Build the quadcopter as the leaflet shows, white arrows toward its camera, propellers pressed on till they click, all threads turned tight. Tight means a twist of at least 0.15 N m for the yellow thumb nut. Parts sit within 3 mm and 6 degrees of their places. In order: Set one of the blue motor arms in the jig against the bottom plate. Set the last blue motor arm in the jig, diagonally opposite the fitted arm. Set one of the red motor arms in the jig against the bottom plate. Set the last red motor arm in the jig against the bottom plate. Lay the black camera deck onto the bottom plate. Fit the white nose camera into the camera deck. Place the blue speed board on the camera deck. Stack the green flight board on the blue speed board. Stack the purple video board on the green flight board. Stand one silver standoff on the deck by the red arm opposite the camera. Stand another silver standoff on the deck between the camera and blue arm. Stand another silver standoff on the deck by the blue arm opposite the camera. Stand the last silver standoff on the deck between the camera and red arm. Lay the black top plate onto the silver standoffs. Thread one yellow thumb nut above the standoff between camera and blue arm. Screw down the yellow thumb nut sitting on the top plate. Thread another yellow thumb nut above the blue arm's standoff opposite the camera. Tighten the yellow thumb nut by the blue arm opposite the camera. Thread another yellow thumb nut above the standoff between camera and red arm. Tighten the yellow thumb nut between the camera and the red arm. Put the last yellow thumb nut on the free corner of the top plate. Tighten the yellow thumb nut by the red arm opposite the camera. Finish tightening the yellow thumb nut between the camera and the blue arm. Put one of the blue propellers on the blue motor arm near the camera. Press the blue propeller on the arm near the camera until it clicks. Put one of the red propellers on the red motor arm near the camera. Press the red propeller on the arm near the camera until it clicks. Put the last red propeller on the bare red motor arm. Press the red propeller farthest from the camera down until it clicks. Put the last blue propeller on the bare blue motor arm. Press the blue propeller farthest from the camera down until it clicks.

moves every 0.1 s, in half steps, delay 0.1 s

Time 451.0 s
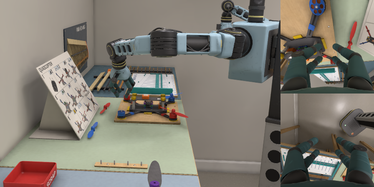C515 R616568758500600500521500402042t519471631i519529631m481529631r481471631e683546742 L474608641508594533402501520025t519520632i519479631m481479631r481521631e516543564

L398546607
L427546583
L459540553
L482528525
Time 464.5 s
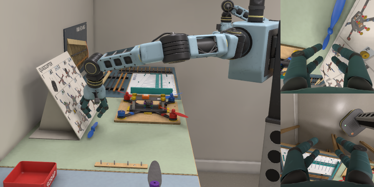C515 R616568758500600500521500402042t519471631i519529631m481529631r481471631e683546742 L452616587493594534402500478022t518519631i519481631m481481631r481519631e527545544

L498508486
hold
hold
hold
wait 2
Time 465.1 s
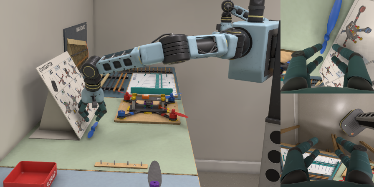C515 R616568758500600500521500402042t519471631i519529631m481529631r481471631e683546742 L452618585492594534402500478022t518519631i519481631m481481631r481519631e526545544

L503500503
hold
L503498503
hold
hold
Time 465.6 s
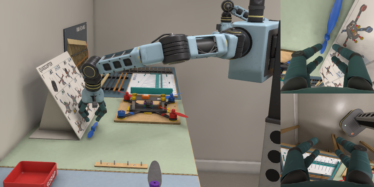C515 R616568758500600500521500402042t519471631i519529631m481529631r481471631e683546742 L452618586492594534402500478022t518519631i519481631m481481631r481519631e526545544

hold
L504510499
L504524499499500499500
L504536499
L501540499
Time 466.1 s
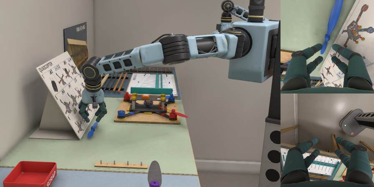C515 R616568758500600500521500402042t519471631i519529631m481529631r481471631e683546742 L452620586493594534402500479022t518519631i519481631m481481631r481519631e526546545

L501536499
L501528499
hold
hold
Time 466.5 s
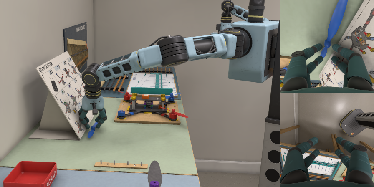C515 R616568758500600500521500402042t519471631i519529631m481529631r481471631e683546742 L452626586493594533402501479022t518519631i519481631m481481631r481519631e525548546

hold
L503500500
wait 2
Lt501496500i500504500m500504500r500496500
hold
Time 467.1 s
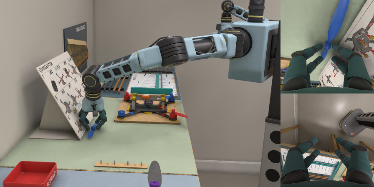C515 R616568758500600500521500402042t519471631i519529631m481529631r481471631e683546742 L452626586493594533402500478021t518519631i519481631m481481631r481519631e525548546

L501498499r500496500
Lt500496500i500504500m500504500r500496500
Lt500496500i500504500m500504500r500496500
Lt500496500r500496500
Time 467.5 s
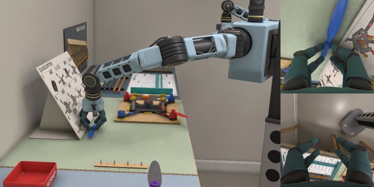C515 R616568758500600500521500402042t519471631i519529631m481529631r481471631e683546742 L452626586493594533402500478013t519514631i519485631m481486631r481514631e525548546

Lt499500500i500501500m500500501r500499500
Lt500493497i500512495m500509496r500490496
Lt500487493i500522489m500519490r500481490
Lt500482491i500528485m500525486r500475486
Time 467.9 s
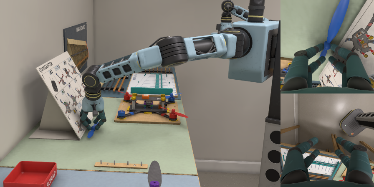C515 R616568758500600500521500402042t519471631i519529631m481529631r481471631e683546742 L452626586493594533402500478010t519513630i519486630m481493628r481506628e525548546

Lm500519489r500481489
Lm500519489r500481489
hold
hold
L503484500500502500500
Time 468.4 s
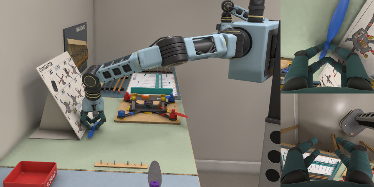C515 R616568758500600500521500402042t519471631i519529631m481529631r481471631e683546742 L452626586493594533402500478009t518512630i519487630m481494628r481505628e525548546

L507468504500504500500
L522446523500516500500
L542432548500530500500
L566432576500546500500
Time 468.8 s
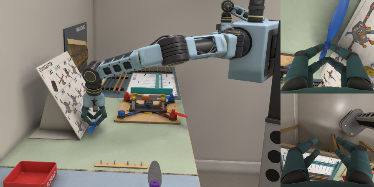C515 R616568758500600500521500402042t519471631i519529631m481529631r481471631e683546742 L455619589495594534401500486009t518512630i519487630m481494628r481505628e526546544

L583438597501558499500
L596448610501566499500
L600456615501570499500e490480518
L593474607500566497500
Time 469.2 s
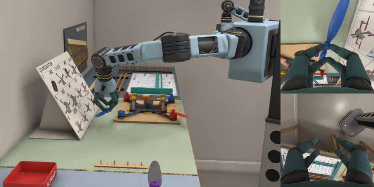C515 R616568758500600500521500402042t519471631i519529631m481529631r481471631e683546742 L469610606507594533402500520009t518512630i519487630m481494628r481505628e527543544

L582492593500558497500
L559514565500542497500
L536526538501524499500
L517522515
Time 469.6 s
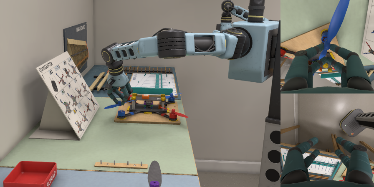C515 R616569758500600500521500402042t519471631i519529631m481529631r481471631e683546742 L480611618516594530411501545009t518512630i519487630m481494628r481505628e524542548

hold
hold
L501500499i499527485
hold
hold
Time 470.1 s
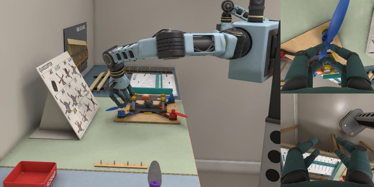C515 R616568758500600500521500402042t519471631i519529631m481529631r481471631e683546742 L481613619517594530411501547009t518512630i519487630m481494628r481505628e523543549

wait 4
L500502497
L500506497
L500510497
L500514497i499527485
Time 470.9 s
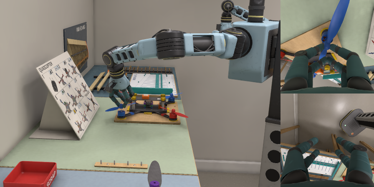C515 R616568758500600500521500402042t519471631i519529631m481529631r481471631e683546742 L481613619517594530411501547009t518512630i519487630m481494628r481505628e523543549

L501516499i499527485
L503516497i499527485
Li499527485
Li499527485
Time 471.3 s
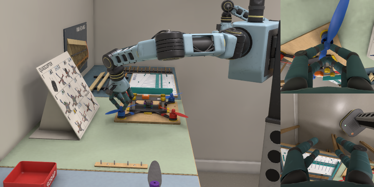C515 R616568758500600500521500402042t519471631i519529631m481529631r481471631e683546742 L481616619517594530411501546009t518512630i519487630m481494628r481505628e523544549

Li499527485
Li498527485
Lt501484493i498527485
Li498527485
Lt500492497i499515494m500510495r500490495
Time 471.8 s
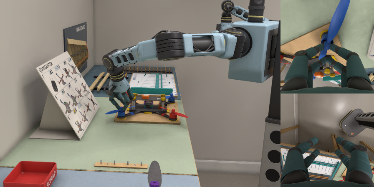C515 R616569758500600500521500402042t519471631i519529631m481529631r481471631e683546742 L481616619517594530411501547009t519512630i519487630m481494628r481505628e523544549

L500498497t499500500i500499500m500499500r500499500
Lt499502500i500498500m500498500r500502500
Lt500503500i500497500m500497500r500504500
hold
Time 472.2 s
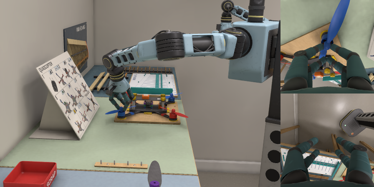C515 R616568758500600500521500402042t519471631i519529631m481529631r481471631e683546742 L481616619517594530411501546014t518515630i519484631m481492628r481507628e523544549

Lr500502500
Lm500497500r500502500
Lt500501500i500499500m500494501r500506501
Lt500502500m500493502r500508502
Lt500502501i500498501m500494503
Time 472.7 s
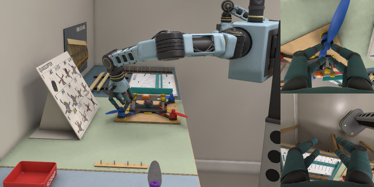C515 R616568758500600500521500402042t519471631i519529631m481529631r481471631e683546742 L481616618517594530411501546018t518517630i519483631m481486629r481514629e523544549

L503492500i500499500m500495502r500505502
L501486499i500499500r500503501
L501478499
L501476499
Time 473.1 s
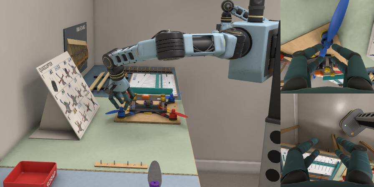C515 R616568758500600500521500402042t519471631i519529631m481529631r481471631e683546742 L481614619517594530411501547020t518518631i519482631m481482631r481517630e523543549

L501478499
hold
hold
hold
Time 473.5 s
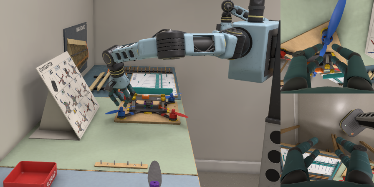C515 R616568758500600500521500402042t519471631i519529631m481529631r481471631e683546742 L481612619517594530411501546020t518518631i519482631m481482631r481518630e524543548

hold
L504496499499502501500t500495500i500504500m500504500r500496500
L506496497500504503500
Lt500495500i500504500
L503498497t500495500i500504500m500504500r500496500
L501500499500502500500t500495500i500504500m500504500
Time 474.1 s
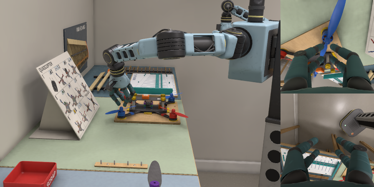C515 R616568758500600500521500402042t519471631i519529631m481529631r481471631e683546742 L481611618516594530412500548011t518513631i519485631m481485631r481514630e524543548

Lt500495500i500504500m500504500r500496500
L501506499t500495500i500504500m500504500r500496500
L501510499t500495500i500504500m500504500
L501514499i500504501m500504501r500496501
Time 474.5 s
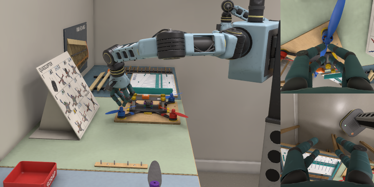C515 R616568758500600500521500402042t519471631i519529631m481529631r481471631e683546742 L481612618517594529413500548001t518507631i519490631m481490631r481510631e524543548

L501516499t500499500i500504501m500504501r500496501
L503518497i500502500m500504500r500496500
L503520497t500494497i500509496m500508496r500492496
hold
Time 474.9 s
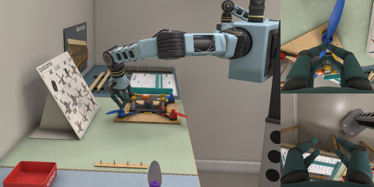C515 R616568758500600500521500402042t519471631i519529631m481529631r481471631e683546742 L481613618516594529413500549000t518506631i519492632m481493632r481507632e523543549

hold
Lr500494497
hold
hold
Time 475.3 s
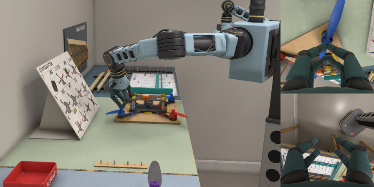C515 R616569758500600500521500402042t519471631i519529631m481529631r481471631e683546742 L481613619516594529413500549000t518506631i519492631m481494630r481506630e523543549

L503508497t500495498i500507497m500505498r500496498
L503500497t500498499i500502499m500502499r500499499
L503492497t500501500i500499500m500499500r500501500
L503484497t500503500i500496500m500496500r500503500
L503478497t500506500i500494500m500495500r500505500
L503476497t500512500i500490500m500489500r500510500
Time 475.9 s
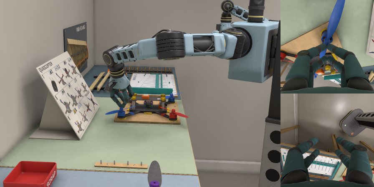C515 R616568758500600500521500402042t519471631i519529631m481529631r481471631e683546742 L481612618516594529413500549001t518508631i519490631m481492631r481508630e524543548

Lr500510500
hold
hold
Lt501501500
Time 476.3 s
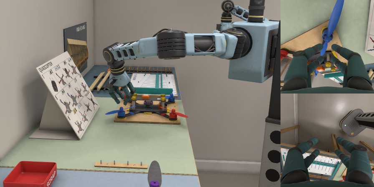C515 R616568758500600500521500402042t519471631i519529631m481529631r481471631e683546742 L481609618517594529413500548021t518519631i519481631m481482631r481518631e524542548

hold
Lm500499500
L504492493t500509500i500491500m500490500r500509500
L512482483497502503500
L521460464493504504500
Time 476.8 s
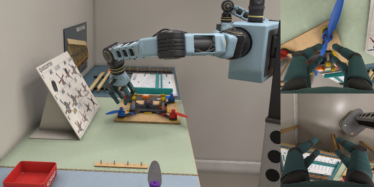C515 R616568758500600500521500402042t519471631i519529631m481529631r481471631e683546742 L481609618517594529413500549029t519523631i519478631m481478631r481522631e525542547

L534434440486508508500m500496500
L546408421483510511500
L557390405478512512500
L561382396477514513500
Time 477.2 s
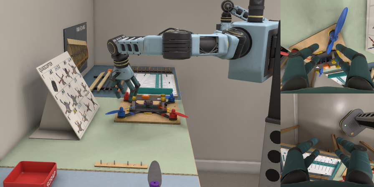C515 R616568758500600500521500402042t519471631i519529631m481529631r481471631e683546742 L487598608513597522415499552039t519528631i519472631m481472631r481528631e532542537

L563378392476514515500
L561382393476514515500
L560388397477512513500
L552412412480510511500
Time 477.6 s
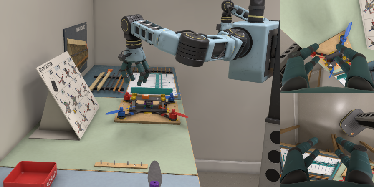C515 R616568758500600500521500402042t519471631i519529631m481529631r481471631e683546742 L496578591504600509419498558040t519528631i519472631m481472631r481528631e542545529

L539446436484508507500
L525476460489506502500
hold
hold
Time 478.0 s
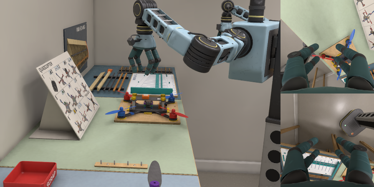C515 R616568758500600500521500402042t519471631i519529631m481529631r481471631e683546742 L502569580500600501421499562040t519528631i519472631m481472631r481528631e546546526

hold
hold
hold
hold
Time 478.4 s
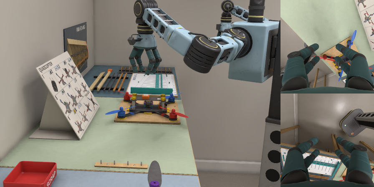C515 R616568758500600500521500402042t519471631i519529631m481529631r481471631e683546742 L502569580500600500422500562040t519528631i519472631m481472631r481528631e546546526

hold
hold
hold
hold
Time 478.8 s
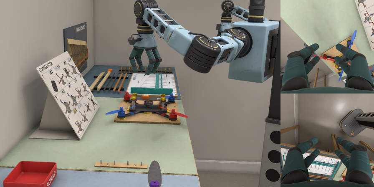C515 R616568758500600500521500402042t519471631i519529631m481529631r481471631e683546742 L502569580501600500422501562040t519528631i519472631m481472631r481528631e546546526

hold
hold
hold
hold
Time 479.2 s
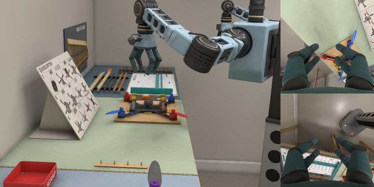C515 R616568758500600500521500402042t519471631i519529631m481529631r481471631e683546742 L502569580501600500422501562040t519528631i519472631m481472631r481528631e546546526

done
